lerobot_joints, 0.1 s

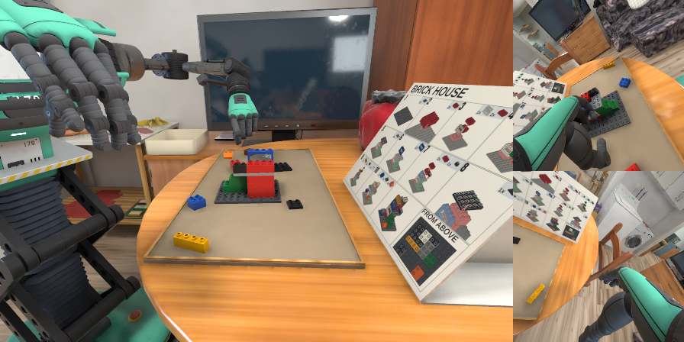R joints 99 50 -71 122 -117 93 -112, 498 -117 239, 0 0 -100, 100 -1 0, 96, tips 15 -12 123, 21 106 124, 4 107 126, -13 107 122, -28 104 102. L joints 112 94 -105 116 111 -57 -41, 432 320 115, -2 -1 -100, -56 83 1, 22, tips 16 -21 107, 17 -73 108, 7 -43 74, -10 -40 66, -22 -39 59. Torso joints 189. Base. Camera 778 -288 287, -40 85 -34, 91 42 -3
{"right_j1.pos": 98.9, "right_j2.pos": 49.7, "right_j3.pos": -70.9, "right_j4.pos": 122.1, "right_j5.pos": -116.9, "right_j6.pos": 92.7, "right_j7.pos": -112.0, "right_grip.pos": 100, "right_thumb_x.pos": 15.0, "right_thumb_y.pos": -12.1, "right_thumb_z.pos": 123.1, "right_index_x.pos": 21.1, "right_index_y.pos": 105.7, "right_index_z.pos": 124.2, "right_middle_x.pos": 3.9, "right_middle_y.pos": 106.8, "right_middle_z.pos": 125.6, "right_ring_x.pos": -12.5, "right_ring_y.pos": 106.7, "right_ring_z.pos": 121.6, "right_little_x.pos": -28.1, "right_little_y.pos": 104.4, "right_little_z.pos": 102.2, "left_j1.pos": 111.7, "left_j2.pos": 93.6, "left_j3.pos": -105.5, "left_j4.pos": 116.0, "left_j5.pos": 111.5, "left_j6.pos": -56.9, "left_j7.pos": -41.1, "left_grip.pos": 23, "left_thumb_x.pos": 16.2, "left_thumb_y.pos": -20.8, "left_thumb_z.pos": 106.5, "left_index_x.pos": 16.5, "left_index_y.pos": -72.6, "left_index_z.pos": 107.8, "left_middle_x.pos": 6.7, "left_middle_y.pos": -43.1, "left_middle_z.pos": 74.1, "left_ring_x.pos": -9.6, "left_ring_y.pos": -40.3, "left_ring_z.pos": 65.8, "left_little_x.pos": -21.6, "left_little_y.pos": -39.4, "left_little_z.pos": 59.3, "t1.pos": 189.1, "forward.pos": 0.0, "left.pos": 0.0, "turn_left.pos": 0.0}

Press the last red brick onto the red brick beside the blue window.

{"right_j1.pos": 99.3, "right_j2.pos": 49.6, "right_j3.pos": -70.7, "right_j4.pos": 122.1, "right_j5.pos": -116.7, "right_j6.pos": 93.1, "right_j7.pos": -112.0, "right_grip.pos": 100, "right_thumb_x.pos": 14.9, "right_thumb_y.pos": -12.0, "right_thumb_z.pos": 123.1, "right_index_x.pos": 21.1, "right_index_y.pos": 105.6, "right_index_z.pos": 124.2, "right_middle_x.pos": 3.9, "right_middle_y.pos": 106.7, "right_middle_z.pos": 125.6, "right_ring_x.pos": -12.6, "right_ring_y.pos": 106.7, "right_ring_z.pos": 121.6, "right_little_x.pos": -28.2, "right_little_y.pos": 104.3, "right_little_z.pos": 102.2, "left_j1.pos": 112.3, "left_j2.pos": 103.8, "left_j3.pos": -105.5, "left_j4.pos": 116.7, "left_j5.pos": 113.4, "left_j6.pos": -59.7, "left_j7.pos": -48.2, "left_grip.pos": 23, "left_thumb_x.pos": 16.3, "left_thumb_y.pos": -20.8, "left_thumb_z.pos": 107.0, "left_index_x.pos": 16.5, "left_index_y.pos": -72.7, "left_index_z.pos": 107.7, "left_middle_x.pos": 6.7, "left_middle_y.pos": -43.4, "left_middle_z.pos": 73.7, "left_ring_x.pos": -9.6, "left_ring_y.pos": -40.3, "left_ring_z.pos": 65.9, "left_little_x.pos": -21.4, "left_little_y.pos": -39.4, "left_little_z.pos": 59.4, "t1.pos": 186.8, "forward.pos": 0.0, "left.pos": 0.0, "turn_left.pos": 0.0}
